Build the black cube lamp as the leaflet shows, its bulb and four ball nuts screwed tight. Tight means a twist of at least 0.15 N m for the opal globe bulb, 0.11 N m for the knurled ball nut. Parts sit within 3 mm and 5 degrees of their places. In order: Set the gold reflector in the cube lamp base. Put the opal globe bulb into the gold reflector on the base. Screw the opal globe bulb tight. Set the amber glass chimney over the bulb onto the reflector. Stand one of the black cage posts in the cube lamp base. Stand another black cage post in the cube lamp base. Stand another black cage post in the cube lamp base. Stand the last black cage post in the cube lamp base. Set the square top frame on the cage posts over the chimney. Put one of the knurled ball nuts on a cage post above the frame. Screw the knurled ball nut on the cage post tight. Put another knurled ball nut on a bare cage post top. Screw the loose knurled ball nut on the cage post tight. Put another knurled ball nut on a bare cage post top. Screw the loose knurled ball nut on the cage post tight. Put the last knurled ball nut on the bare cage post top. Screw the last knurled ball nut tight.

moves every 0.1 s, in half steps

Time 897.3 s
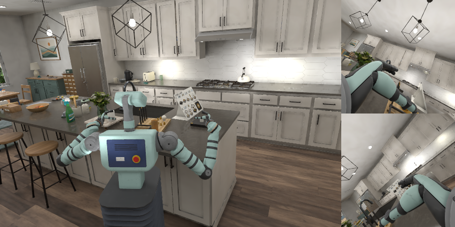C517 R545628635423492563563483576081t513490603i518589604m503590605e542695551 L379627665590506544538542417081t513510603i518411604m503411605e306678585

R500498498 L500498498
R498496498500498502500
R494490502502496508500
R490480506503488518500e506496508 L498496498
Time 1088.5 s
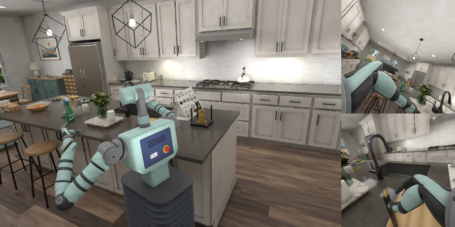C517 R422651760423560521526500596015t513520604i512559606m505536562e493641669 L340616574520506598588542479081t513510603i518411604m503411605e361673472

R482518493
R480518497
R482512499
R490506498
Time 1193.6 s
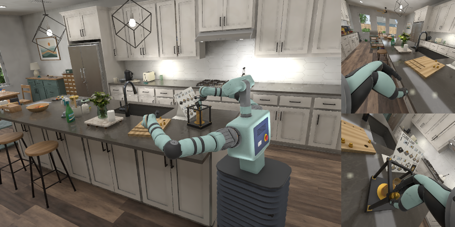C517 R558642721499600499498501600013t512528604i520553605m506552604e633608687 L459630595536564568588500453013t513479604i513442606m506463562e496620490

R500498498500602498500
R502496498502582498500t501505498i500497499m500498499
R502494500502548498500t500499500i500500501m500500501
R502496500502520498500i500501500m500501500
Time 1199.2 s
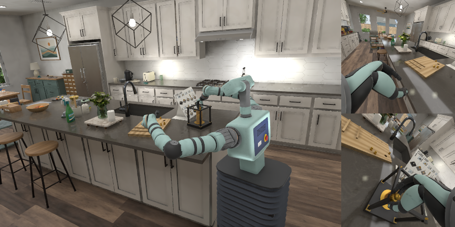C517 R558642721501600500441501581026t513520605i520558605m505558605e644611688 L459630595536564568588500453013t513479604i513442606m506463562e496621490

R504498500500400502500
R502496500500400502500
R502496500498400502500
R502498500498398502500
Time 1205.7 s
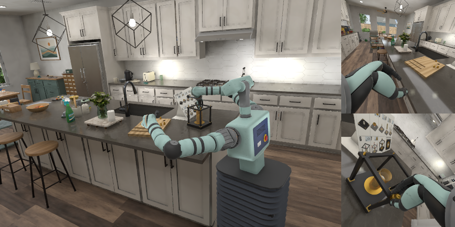C517 R558642721500600500555500583012t511528604i519550605m506554605e618600682 L458630595536564568588500453013t513479604i513442606m506463562e496621490

Rt500499500i500501500m500501500
Rt500499500i500501500m500501500
Rt500499500i500502500m500502500
Rt500498500i500502500m500502500
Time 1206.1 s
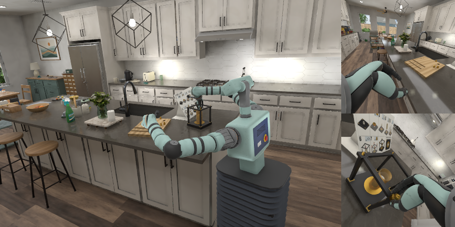C517 R558642721500600500555500583016t511526604i520552605m506556606e618600682 L459630595536564568588500453013t513479604i513442606m506463562e496621490

Rt501495500i500505500m500504500
Ri500506500
Rm499501500
Rt501498500i500501500
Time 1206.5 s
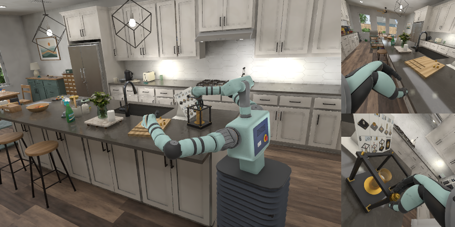C517 R558642721500600500555500583025t512521604i520558605m506559606e618600682 L459630595536564568588500453013t513479604i513442606m506463562e496621490

R502498500500498500500
R502498500500490500500
R504498498500476502500
R504498498500452502500
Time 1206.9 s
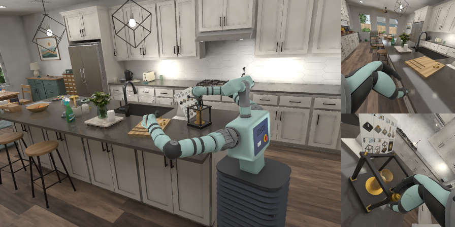C517 R558642721500600500548500588025t512521604i520558605m505558605e620601683 L458630595536564568588500453013t513479604i513442606m506463562e496621490

R504498500500432500500t500503500i500498500m500497500
R506496500500424500500t500505500i500496500m500495500
R504496500500428502500i500496500m500495500
R502496500502448502500t500504500i500496500m500494500
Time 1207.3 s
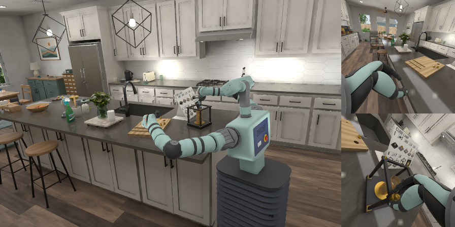C517 R558642721500600500496500600018t513524604i520554605m505554606e633606687 L459630595536564568588500453013t513479604i513442606m506463562e496621490

R502498500502472500500t500504500i500496500m500496500
R502498498500490500500t501506498i500498499m500497498
Rt501512496i499496498m500495497
R502498498498512500500t501512496
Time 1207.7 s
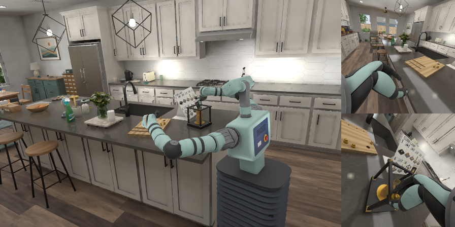C517 R558642721500600501484499599013t513527604i520552605m505552605e636607687 L459630595536564568588500453013t513479604i513442606m506463562e496621490

R502498498498526500500t501513495i499495498m500494497
R502496498500530502500m500493497
R502496500500530500500t502513496i499494499m500492497
R502496500500532500500
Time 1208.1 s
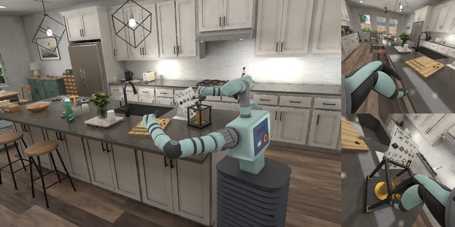C517 R558642721500600500504500600013t511527603i520551604m506553605e632606687 L459630595536564568588500453013t513479604i513442606m506463562e496621490

R502496498500532500500
R502498498500530500500
R502498498500530500500t505515495m499491496
R504498498500530500500t507518494i499493498m499490496
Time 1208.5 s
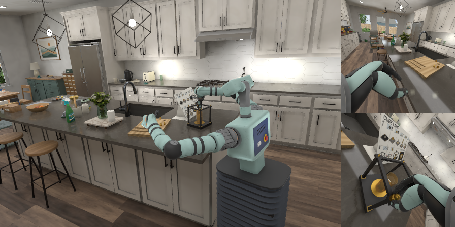C517 R558642721500600500528500596012t509527604i520551605m506552605e626603685 L459630595536564568588500453013t513479604i513442606m506463562e496621490

R502498498500530500500t507520493i499492497m499489495
R502498500500532500500t508520492
R502496500500530500500
R502496498500518500500
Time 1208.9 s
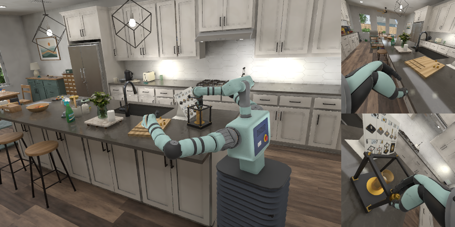C517 R558642721500600500549500587011t509528604i520551605m506552605e620601683 L459630595536564568588500453013t513479604i513442606m506463562e496621490

hold
Rt510519493
hold
Rt508514496i498494498m499492497
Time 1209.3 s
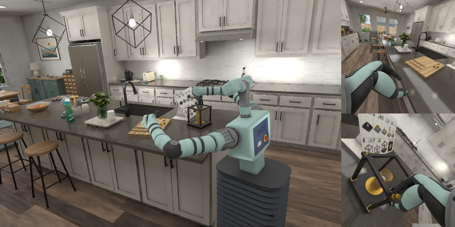C517 R558642721500600500551500586011t509528604i520551605m506552605e619600683 L459630595536564568588500453013t513479604i513442606m506463562e496621490

Rt502505499i499498499m499497499
Rt499500500i500501500m500501500
Rt500499500m500501500
Rt501499500i500502500m500502500
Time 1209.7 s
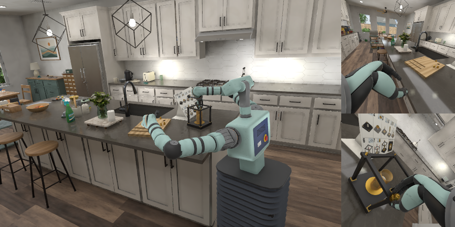C517 R558642721500600500551500586015t508526604i520552605m506554605e619600683 L459630595536564568588500453013t513479604i513442606m506463562e496621490

Rt501498500i500502500m500502500
Rt501496500i500504500m500504500
hold
Rt502497500m500502500
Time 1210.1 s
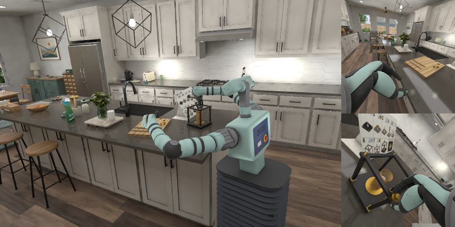C517 R558642721500600500551500586022t509523604i520556605m506558605e619600683 L459630595536564568588500453013t513479604i513442606m506463562e496621490

Rt503498500i500502500
R504498500500498500500
R504498500500488500500m499500500
R504498498500476500500t501502501i500498501m499496500
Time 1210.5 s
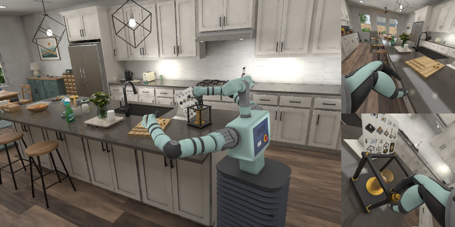C517 R558642721500600500545500589025t512521604i520558605m506558606e620601683 L458630595536564568588500453013t513479604i513442606m506463562e496621490

R504498498500458500500t501504501i500497501m499494500
R504496498500444500500i500496500
R504496500500456500500t501505500i499494500m500495500
R502496500500474502500t501504499i499497499m500498499
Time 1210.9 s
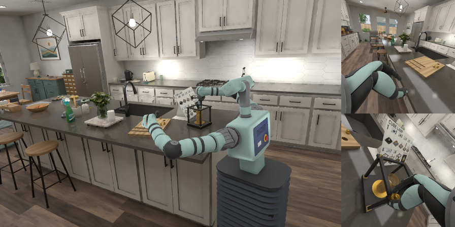C517 R558642721500600500514500599015t513525605i520553606m505552606e629604686 L459630595536564568588500453013t513479604i513442606m506463562e496621490

Rt501510497i499495499m500496498
R502498498500500500500t501514495i499494498m500494497
R502498498500514500500i499494498m500494497
R502496498500526500500i499494497
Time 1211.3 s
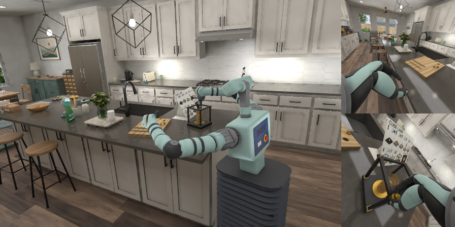C517 R558642721500600500518500598012t512527604i520552605m505552605e629604686 L459630595536564568588500453013t513479604i513442606m506463562e496621490

R502496498500532500500t502515495i499492497m500492497
R502498500500532500500
R502496498500532500500
R502496498500532500500
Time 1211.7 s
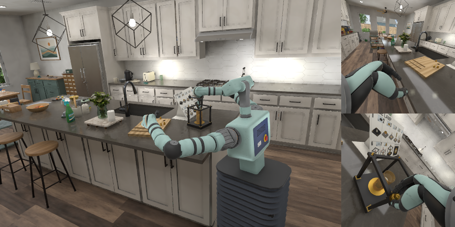C517 R558642721500600500542500591012t510527604i520551605m506552605e623602684 L459630595536564568588500453013t513479604i513442606m506463562e496621490

R502496500500532500500
R502496498500530500500t506515495
R502496498502518500500t508517495i498493498m499490496
Rt509518494i498492498m499489495
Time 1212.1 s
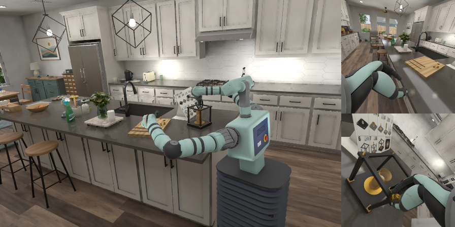C517 R558642721500600500556500583012t508528604i520551605m506552605e618600682 L458630595536564568588500453013t513479604i513442606m506463562e496621490

R504496498500502500500t509520492m499488494
Rt510518493m499489495
Rt510516494i498493497
Rt508512497i499495498m499492497
Rt502504499i500498499m500497499
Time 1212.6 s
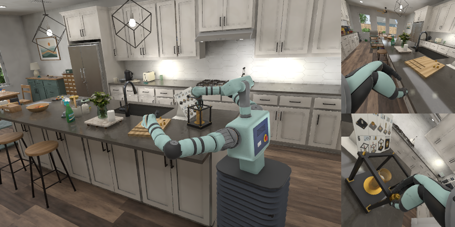C517 R558642721500600500557500582012t509527604i520551605m506552605e617600682 L459630595536564568588500453013t513479604i513442606m506463562e496621490

Rt499500500i500501500m500501500
Rt499500500m500501500
Rt500499500i500502500m500502500
Rt501498500i500502500m500502500
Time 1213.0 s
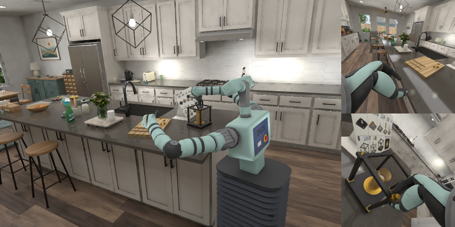C517 R558642721500600500557500582016t508526604i520553605m506555606e617600682 L459630595536564568588500453013t513479604i513442606m506463562e496621490

Rt502495500i500506500m500505499
Rt503495500
Rt503496500m499502500
Rt503498500
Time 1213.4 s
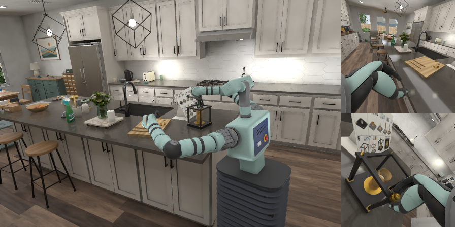C517 R558642721500600500557500582026t511521604i520558605m506559605e617600682 L459630595536564568588500453013t513479604i513442606m506463562e496621490

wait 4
R504498500
hold
R504498500
hold
hold
R504480498
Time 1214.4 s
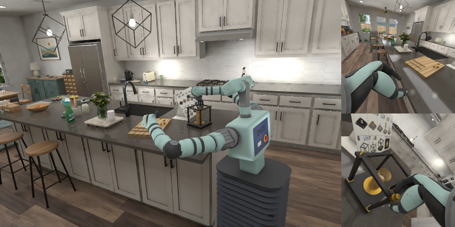C517 R558642721500600500557500582026t512520604i520559605m505558605e617600682 L459630595536564568588500453013t513479604i513442606m506463562e496621490

R510460500
R526454503500496500500
R548456508500494500500e542476502
R571466513500492500500
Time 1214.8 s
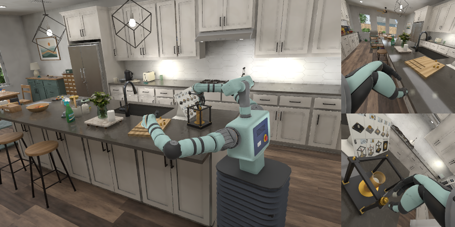C517 R563634722500600500555500584026t512520604i520559605m505558605e623595681 L458630595536564568588500453013t513479604i513442606m506463562e496620490

R591478518500488500500
R601486521500488500500
R601484521498488500500
R601484521498488500500
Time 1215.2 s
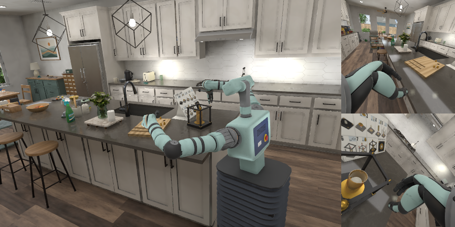C517 R583630727500600500547500588026t512520604i520559605m505558605e644595683 L459630595536564568588500453013t513479604i513442606m506463562e496620490

R599484520500488500500
R601484519500488498500
R601482519500488498500
R601482521500488500500
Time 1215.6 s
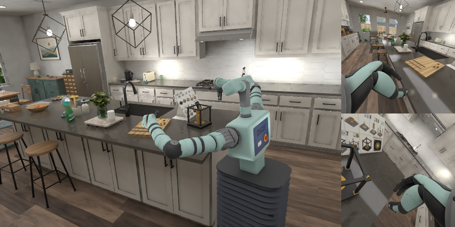C517 R605627731500600501538500592026t512520604i520559605m505558605e665597680 L459630595536564568588500453013t513479604i513442606m506463562e496621490

R599484520498488500500
R599484518498488498500
R599484518500486500500
R599484518500486500500
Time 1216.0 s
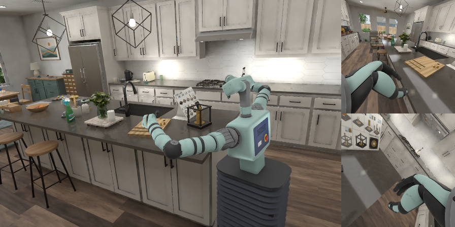C517 R627624736500600500529501596026t512520604i520559605m505558605e681599672 L459630595536564568588500453013t513479604i513442606m506463562e496621490

R601482519502488500500
R601482519502488500500
R601484519500488498500
R599484518500488498500
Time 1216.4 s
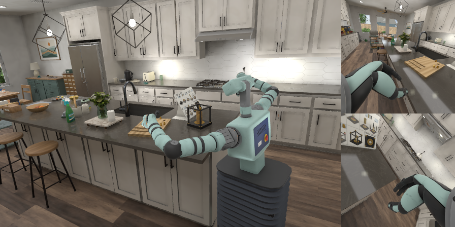C517 R649621741500600500520500598026t512520604i520559605m505558605e691601664 L459630595536564568588500453013t513479604i513442606m506463562e496621490

R597484518500488500500
R593484518500488500500
R585486516502490498500
R570488511502492498500
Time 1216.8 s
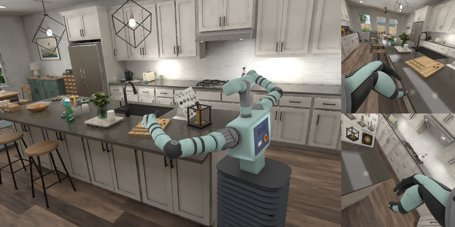C517 R669618745500600500511500599026t512520604i520559605m505558605e696602659 L459630595536564568588500453013t513479604i513442606m506463562e496621490

R552490508500494500500
R528494503500496500500
hold
hold
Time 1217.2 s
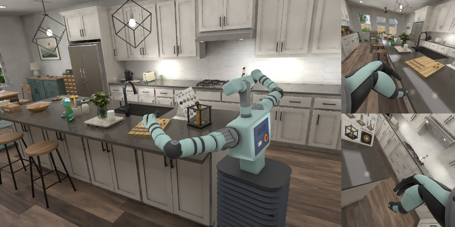C517 R676618747500600499507501600026t512520604i520559605m505558605e696602659 L459630595536564568588500453013t513479604i513442606m506463562e496621490

hold
hold
hold
R500494496
R498494496
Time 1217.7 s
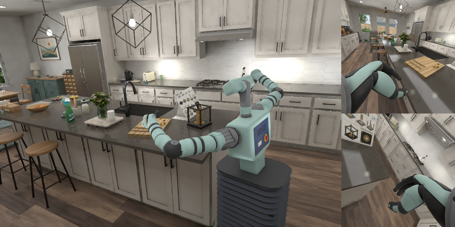C517 R676617746500600500508500600026t512520604i520559605m505558605e696602659 L459630595536564568588500453013t513479604i513442606m506463562e496621490

hold
hold
hold
B500502500
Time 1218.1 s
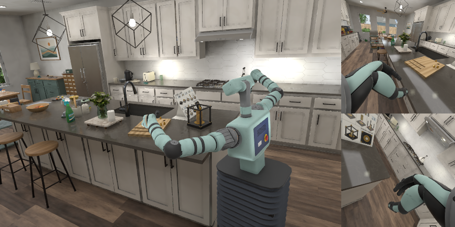C517 R676617746500600500508500600026t512520604i520559605m505558605e696602659 L459630595536564568588500453013t513479604i513442606m506463562e496621490

B500509501
B500519501
B501528502
B501538503
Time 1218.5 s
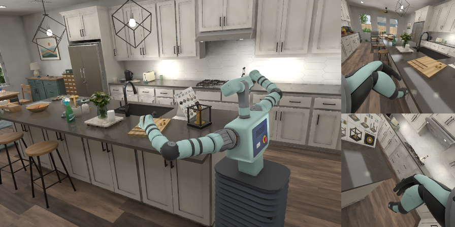C517 R669618740500600500507500600026t512520604i520559605m505558605e691602653 L453630588535565568588500453013t513479604i513442606m506463562e491621484

B500546503
B500553503
B501559504
B501563505
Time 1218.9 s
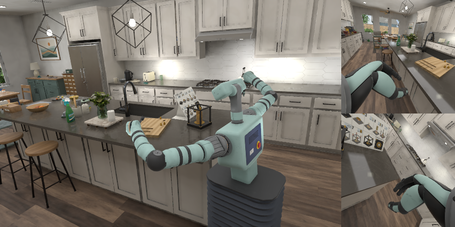C517 R650617722500600500506500600026t512520604i520559605m505558605e675602637 L436630568535564568589500454013t513479604i513442606m506463562e477621466

B501566505
B501568505
B501568504
B501566504
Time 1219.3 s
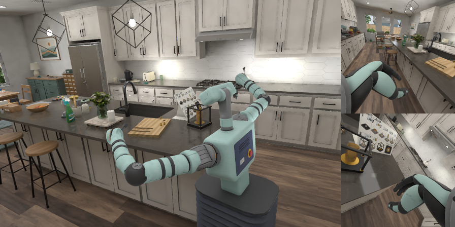C517 R628617700500600500505500600026t512520604i520559605m505558605e654602617 L416630543534564569589500455013t513479604i513442606m506463562e458621442

B501563505
B500558504
B500552503
B501545503
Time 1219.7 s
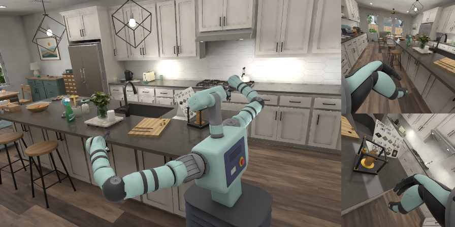C517 R610617682500600500503500600026t512520604i520559605m505558605e636602598 L399630522533564569590500456013t513479604i513442606m506463562e443621421

B501537503
B500528502
B500519501
hold
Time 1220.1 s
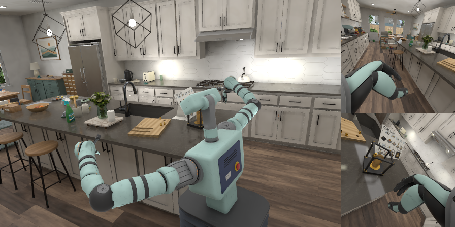C517 R601616674500600500503500600026t512520604i520559605m505558605e627602588 L392630513533564569590500457013t513479604i513442606m506463562e435621410

B503502501
B508500501
B515500500
B521501500
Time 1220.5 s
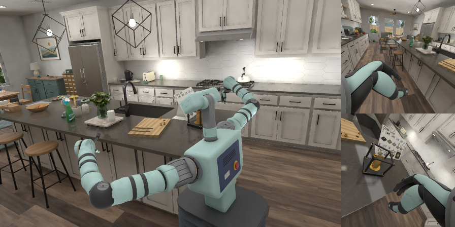C517 R599617677499600500503500600026t512520604i520559605m505558605e624602590 L390629516532564569590501457013t513479604i513442606m506463562e432621412

B528502501
B534502501
R496496500 B540502501
B546503501
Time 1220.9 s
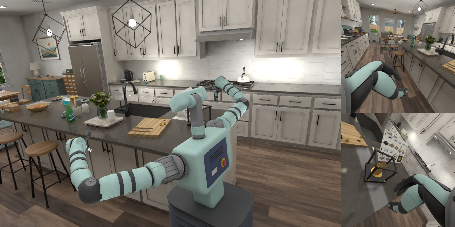C517 R585617686500600500502500600026t512520604i520559605m505558605e612602599 L376630524532564569590500457013t513479604i513442606m506463562e420621420

B551504502
B555504502
B559504502
B563504502
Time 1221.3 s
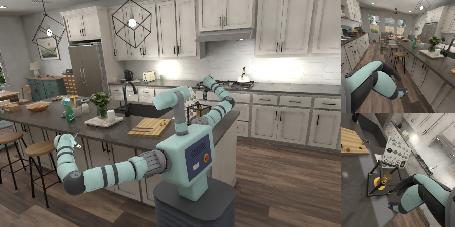C517 R563617701500600500502500600026t512520604i520559605m505558605e591602613 L355630538532564570591500458013t513479604i513442606m506463562e401621433

B566504502
B568504502
B570505502
B571505502
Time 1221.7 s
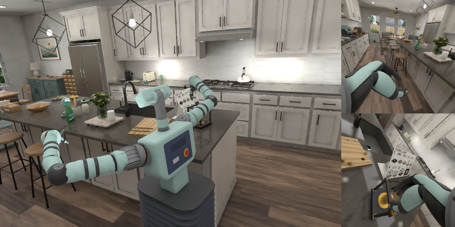C517 R537617718500600500501500600026t512520604i520559605m505558605e566602630 L330630554532564570591500458013t513479604i513442606m506463562e376621449

B571505502
B571505502
B571505502
B569504502
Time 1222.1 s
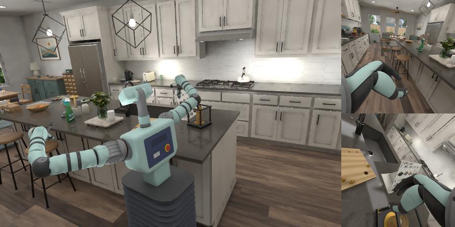C517 R509617736500600500501500600026t512520604i520559605m505558605e539602648 L304630570531564570591500459013t513479604i513442606m506463562e351621465

B566504502
B564504502
B560504502
B556504502
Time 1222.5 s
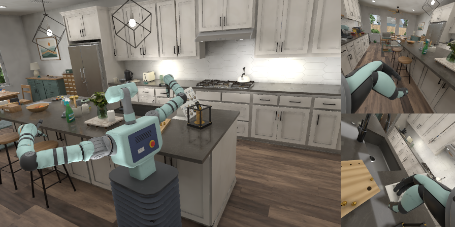C517 R485617752500600500500500600026t512520604i520559605m505558605e516602664 L280630585531564570591500459013t513479604i513442606m506463562e328620480

B552504501
B547503501
B542503501
B536502501
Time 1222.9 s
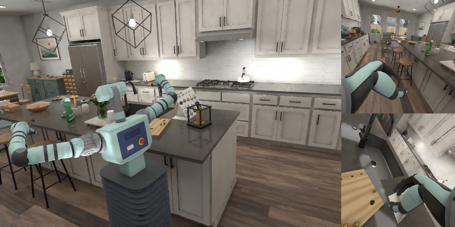C517 R468617763500600500500500600026t512520604i520559605m505558605e497602675 L263630595531564570592500460013t513479604i513442606m506463562e311620491

B530502501
B523502501
B517501501
B510500500
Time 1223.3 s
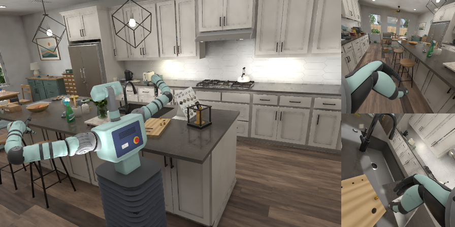C517 R459617768500600500499500600026t512520604i520559605m505558605e488602682 L256630600530564570592500460013t513479604i513442606m506463562e302620497

hold
hold
hold
hold
